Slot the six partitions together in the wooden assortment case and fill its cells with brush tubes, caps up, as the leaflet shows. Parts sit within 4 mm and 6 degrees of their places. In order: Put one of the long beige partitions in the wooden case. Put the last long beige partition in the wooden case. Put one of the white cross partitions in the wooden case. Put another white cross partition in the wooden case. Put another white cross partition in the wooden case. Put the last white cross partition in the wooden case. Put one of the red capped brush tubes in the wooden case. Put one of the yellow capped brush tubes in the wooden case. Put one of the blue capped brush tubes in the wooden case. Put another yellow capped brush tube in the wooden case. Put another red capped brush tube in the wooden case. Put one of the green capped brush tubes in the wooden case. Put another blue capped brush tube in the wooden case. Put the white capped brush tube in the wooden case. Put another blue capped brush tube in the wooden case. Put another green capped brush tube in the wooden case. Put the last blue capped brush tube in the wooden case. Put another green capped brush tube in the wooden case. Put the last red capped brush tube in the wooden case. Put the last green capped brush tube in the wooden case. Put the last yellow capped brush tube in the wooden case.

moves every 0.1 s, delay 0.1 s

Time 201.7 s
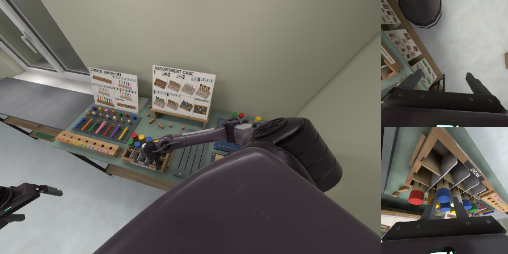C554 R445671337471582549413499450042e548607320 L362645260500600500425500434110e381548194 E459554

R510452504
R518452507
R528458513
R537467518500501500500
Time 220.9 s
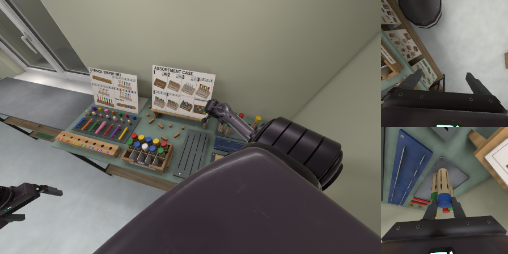C554 R556669385551582526455500589035e576612295 L362645260500600500425500434110e381548194 E459554

R483449497
R472455497500499500500
R462464497500497500500
R460476498500490499500e481504511
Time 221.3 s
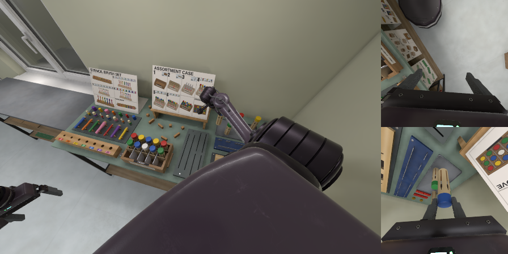C554 R544647384550582527452500588035e568616297 L362645260500600500425500434110e381548194 E459554

R462486498500484500500
R465493498500482501500
R466496498501481500500
R467499497500481500500
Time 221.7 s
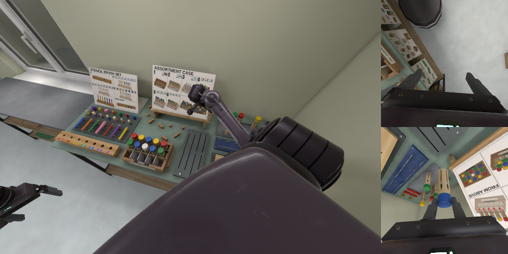C554 R528643383541582540431500572035e564617298 L362645260500600500425500434110e381548194 E459554

R468500497500482501500
R467500497500481501500
R467499496500481500500
R467499495500481500500
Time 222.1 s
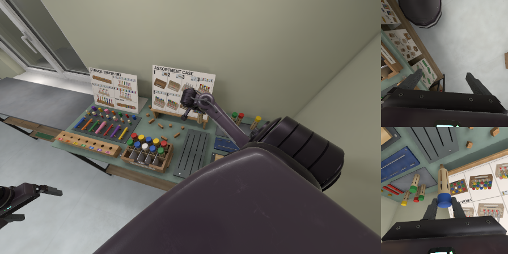C554 R514643382530582549415500552035e563617298 L362645260500600500425500434110e381548194 E459554

R467499494500481500500
R468500493500481501500
R468500492500482501500
R468499491500482500500
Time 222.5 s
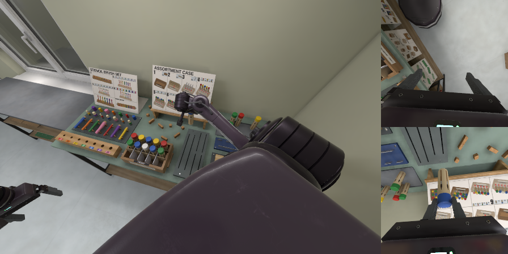C554 R497643379513582556403500523035e561617300 L362645260500600500425500434110e381548194 E459554

R467499491500481500500
R465500490500481501500
R463500487500482501500
R457499484500487500500
